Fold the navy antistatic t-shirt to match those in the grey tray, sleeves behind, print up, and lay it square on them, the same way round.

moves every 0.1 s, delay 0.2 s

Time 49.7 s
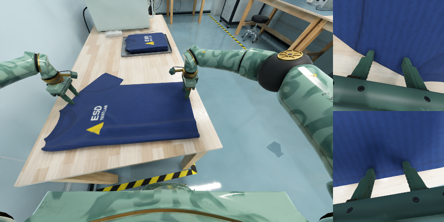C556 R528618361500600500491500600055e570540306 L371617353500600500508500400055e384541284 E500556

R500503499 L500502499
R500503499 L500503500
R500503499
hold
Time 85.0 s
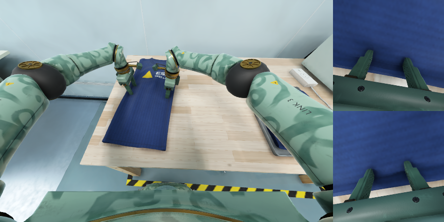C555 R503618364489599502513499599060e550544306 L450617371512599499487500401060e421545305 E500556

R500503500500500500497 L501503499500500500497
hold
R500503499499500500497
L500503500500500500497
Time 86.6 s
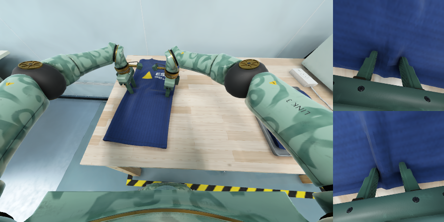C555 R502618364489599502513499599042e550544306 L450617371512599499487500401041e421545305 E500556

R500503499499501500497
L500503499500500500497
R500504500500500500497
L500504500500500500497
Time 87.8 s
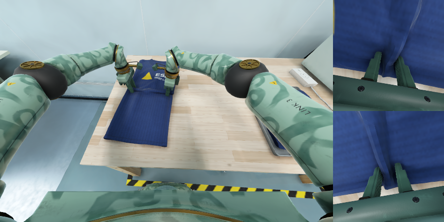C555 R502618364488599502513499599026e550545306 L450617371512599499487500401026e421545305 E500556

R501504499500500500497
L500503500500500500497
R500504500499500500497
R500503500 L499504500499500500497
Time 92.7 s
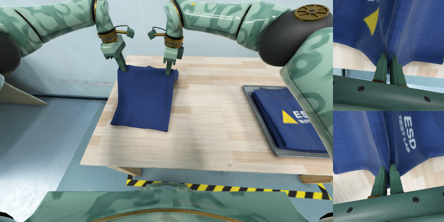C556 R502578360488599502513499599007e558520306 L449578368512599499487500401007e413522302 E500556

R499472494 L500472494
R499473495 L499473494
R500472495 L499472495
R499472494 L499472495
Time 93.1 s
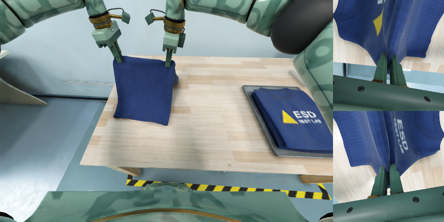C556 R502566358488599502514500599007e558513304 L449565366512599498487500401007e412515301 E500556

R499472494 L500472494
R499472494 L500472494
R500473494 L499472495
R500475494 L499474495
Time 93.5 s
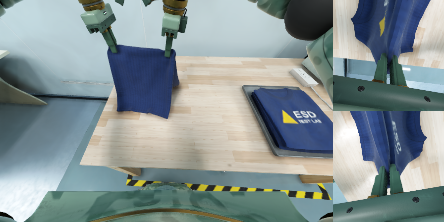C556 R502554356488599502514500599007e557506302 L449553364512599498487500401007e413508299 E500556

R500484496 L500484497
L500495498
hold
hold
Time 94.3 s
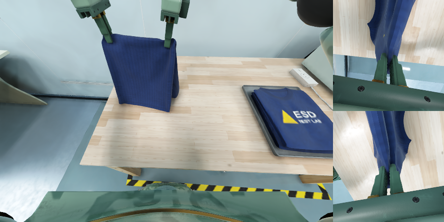C556 R502547354488599501514500599007e556502300 L449546362512599498487500401007e414505298 E500556

hold
hold
hold
hold
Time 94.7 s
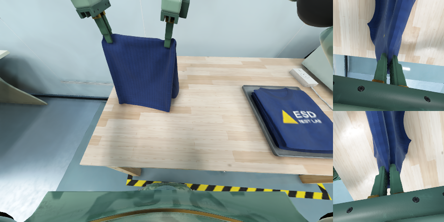C556 R502547354488599501514500599007e556502300 L449546362512599498487500401007e414505298 E500556

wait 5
R500496499 L500496499
R500489498e498491497 L500490499e504491498
R500482498501500500500e496483494 L500482498e507483496
R500475497e493479492 L500475497e509477495
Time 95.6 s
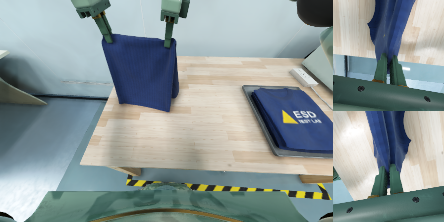C556 R502547354488599501514500599007e556501300 L448546362512599498487500401007e414503297 E500556

R500473498e490479492 L501472497e511476495
R501473500e489478492 L500472499e512476496
R500478499e490481493 L500478500e511480497
R500480500e491482494 L500480500e510481497
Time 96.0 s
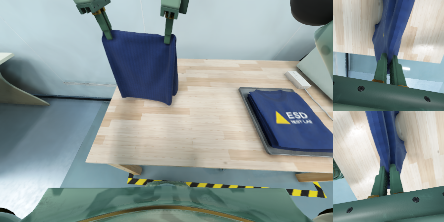C556 R502545358488599502514499599007e552501301 L449544366512599498487500401007e419502300 E500556

R500479500e490482494 L500479500e511480497
R500478500e489482494 L500478500e512480497
R500479500e488483494 L500479500e513481498
R500483500e489486495 L501484500e512484499
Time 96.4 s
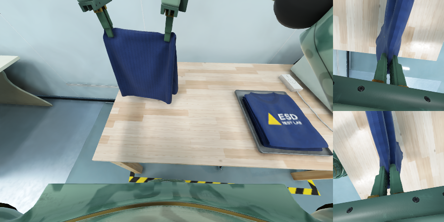C556 R502545362488599502514499599007e547503302 L449544370512599498487500401007e425503302 E500556

R500489500e492489497 L500489501e509488499
R501496500 L500496501e505495500
R501500500 Le501500501
hold
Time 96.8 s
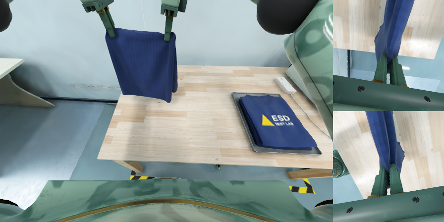C556 R502547365489599502514499599007e545506303 L449546373512599498487500401007e428506305 E500556

hold
hold
R500498499
hold
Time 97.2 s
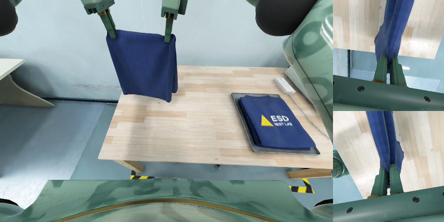C556 R502548365489599502514499599007e545506303 L449547374512599498487500401007e428507305 E500556

R500499499499500500500
hold
hold
hold
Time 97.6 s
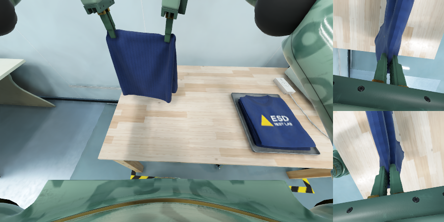C556 R502548365488599501514500599007e544507303 L449547374512599498487500401007e428507305 E500556

hold
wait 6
B500498500
B500494500
B499488500
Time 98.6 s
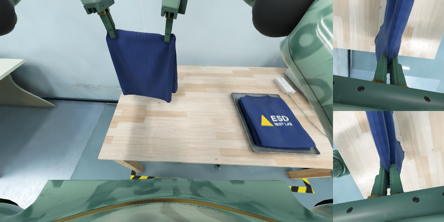C556 R502548365488599501514500599007e544507303 L449547374512599498487500401007e429507305 E500556

B498482500
B498476500
B498471499
B498467499
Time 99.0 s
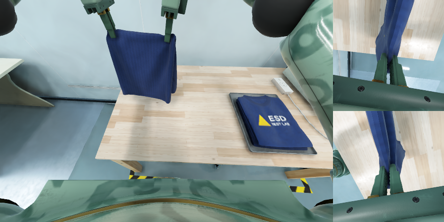C556 R502548365489599501514500599007e545506303 L449547374512599498487500401007e430507305 E500556

B497462500
B497457500
B496453499
B496449499
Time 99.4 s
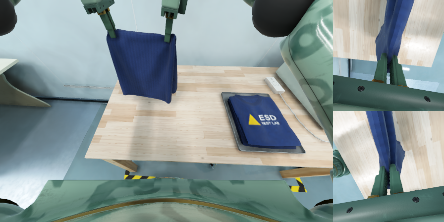C556 R502548365489599501514500599007e547507302 L449547374512599498487500401007e431507304 E500556

B496446499
B496444500
B496441500
B496439499
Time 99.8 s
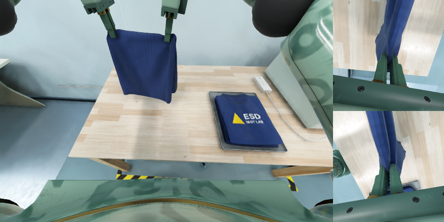C556 R502548365488599501514500599007e547507303 L449547374512599498487500401007e431507304 E500556

B495438499
B495437499
B495437499
B495437499
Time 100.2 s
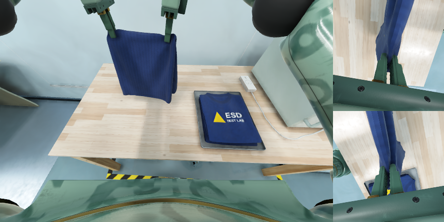C556 R502548365488599501514500599007e543507303 L449547374512599498487500401007e428507305 E500556

B496438500
B496440500
B495441499
B495443499
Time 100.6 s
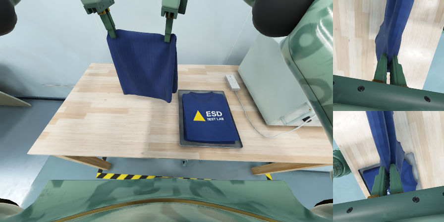C556 R502548365488599501514500599007e543506303 L449547374512599498487500401007e428507305 E500556

B496446499
B497449499
B497454500
B497457500
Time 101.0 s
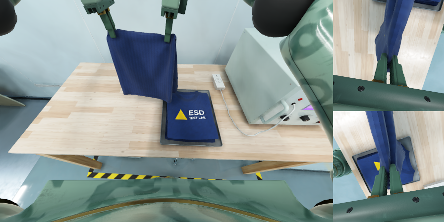C556 R502548365488599502514500599007e546507303 L449546374512599498487500401007e431507305 E500556

B497462499
B497467499
B498472500
B499477500
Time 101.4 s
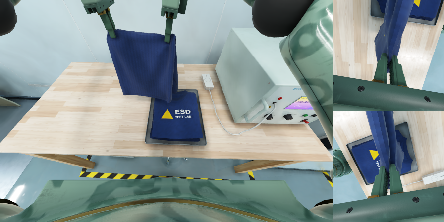C556 R502548365488599501514500599007e545506303 L449547374512599498487500401007e430507305 E500556

B499482500
B499488500
B499494500
hold
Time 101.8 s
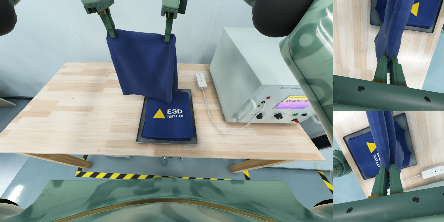C556 R502548365488599501514500599007e544506303 L449547374512599498487500401007e428507305 E500556

hold
hold
hold
hold
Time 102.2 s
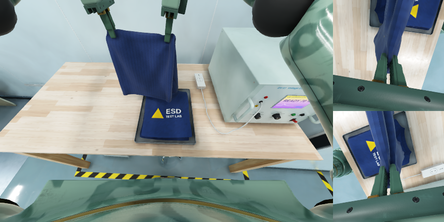C556 R502548365489599501514500599007e544507303 L449547374512599498487500401007e429507305 E500556

hold
hold
hold
hold
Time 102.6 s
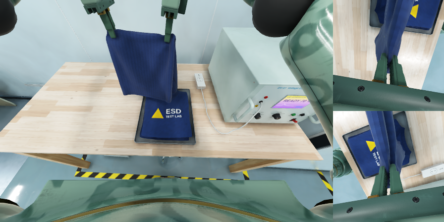C556 R502548365488599501514500599007e544506303 L449547374512599498487500401007e428507305 E500556

hold
hold
hold
hold
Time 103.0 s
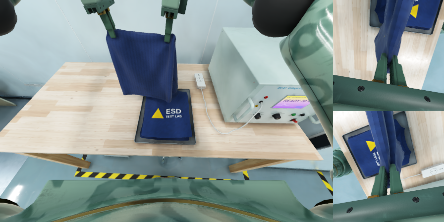C556 R502548365488599501514500599007e544507303 L449547374512599498487500401007e428507305 E500556

hold
hold
hold
hold
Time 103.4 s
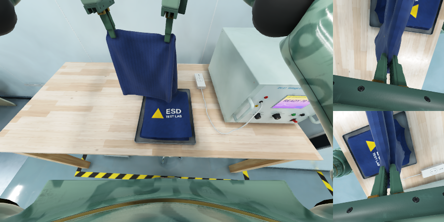C556 R502548365488599501514500599007e544507303 L449547374512599498487500401007e428507305 E500556

hold
R505500505503499500500 L505500504503500500500
R509500512506499500500 L509500509506499500500
R511500514507499500500 L511500511507499499500
R511500514507499499500 L511500511507499499500
R510500514507499499500 L510500511507499500500
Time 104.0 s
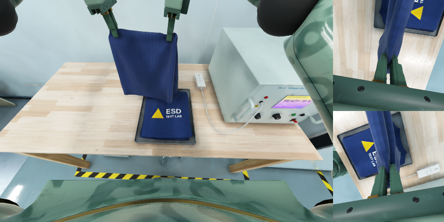C556 R505548370489599508512493599007e547506303 L452547377512599505488507401007e428507305 E500556

R511500514507499499500 L511500511507499500500
R511500514507499500500 L511500511507499499500
R511500514507499500500 L511500512507499499500
R511499514507499500500 L510500512507499499500
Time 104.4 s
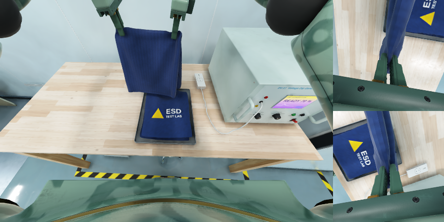C556 R510548376490598518511483598007e551506304 L457547382513598516490517402007e429508305 E500556

R510499514507499499500 L511500511507499499500
R511500514507499499500 L510500511507499500500
R511500514508499499500 L510500511507499500500
R511500514508499500500 L511499511507498499500
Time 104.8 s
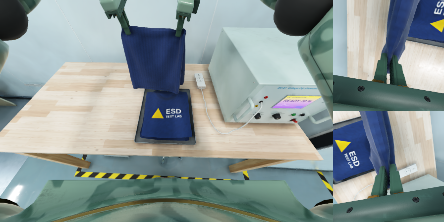C556 R514549382490596527509473596007e555507305 L461548387513596525491527404007e431509306 E500556

R510500514507498500500 L511499511507498499500
R511499514507498500500 L511500511508499500500
R511499514507499499500 L510500511508499500500
R510499513507499499500 L510499511507499499500
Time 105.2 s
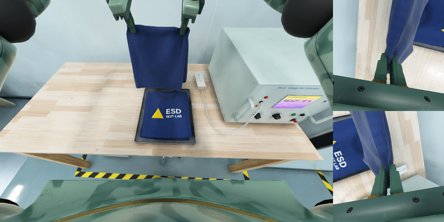C556 R519549389490592537506463593007e559508305 L466548393513592536494537407007e433510306 E500556

R510499513507499500500 L510499511507499499500
R511499514507499500500 L510500511507499499500
R511500514507499500500 L511500511507499500500
R511500514508499499500 L511499512507499500500
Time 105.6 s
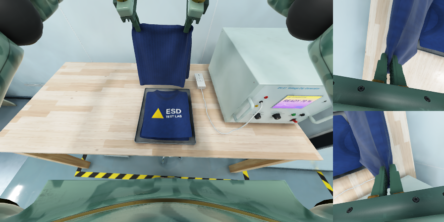C556 R524549395490588546504454589007e562509306 L470548398514588545496546411007e435512307 E500556

R510499514508499499500 L510498511508499499500
R510498513507499500500 L510499511508499499500
R510498512506499500500 L509499510507499500500
R506500507504499499500 L506499506504499500500
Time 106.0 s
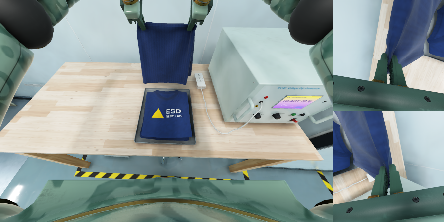C556 R529549402489582556502444583007e565511306 L476549404513582555497556417007e438514308 E500556

R502500502
R499499499501500500500
R499498499
hold
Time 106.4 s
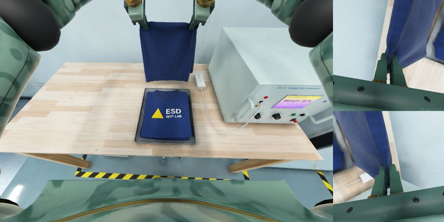C556 R530550403489581558501442581007e566512306 L476549405513581557498558419007e439514308 E500556

L501499499
hold
hold
hold
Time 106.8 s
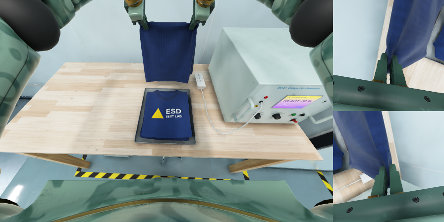C556 R530549403489581558502442581007e566512306 L477549405513581557498558419007e439514308 E500556

hold
hold
hold
hold
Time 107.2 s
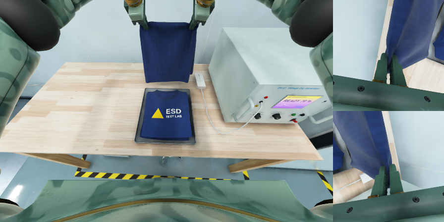C556 R530549403489581558502442581007e566512306 L477549405513581557498558419007e439514308 E500556

hold
hold
hold
hold
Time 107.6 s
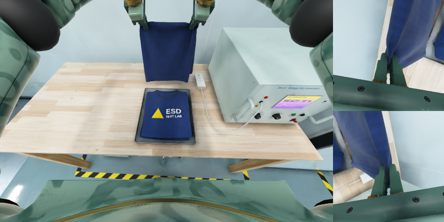C556 R530549403489581558502442581007e566512306 L477549405513581557498558419007e439514308 E500556

hold
hold
hold
hold
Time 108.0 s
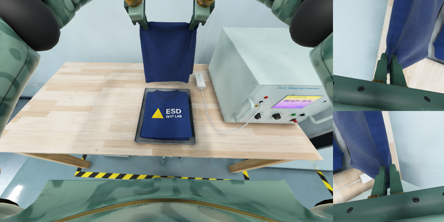C556 R530549403489581558502442581007e566512306 L477549405513581557498558419007e439514308 E500556

hold
hold
hold
hold
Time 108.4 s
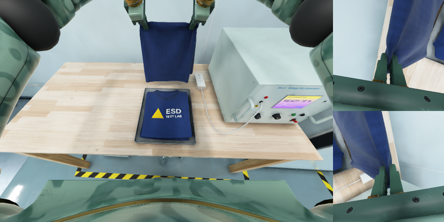C556 R530549403489581558502442581007e566512306 L477549405513581557498558419007e439514308 E500556

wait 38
R500501499 L500500500
R500507500e502506501 L500507500e498506502
R500516501e504515504 L500516500e494514503
R500523501e507520505 L500523501e491518505
R501525500500500500500e509521505 L499524501e489518505
R500523499e509521505 L499523499e489519506
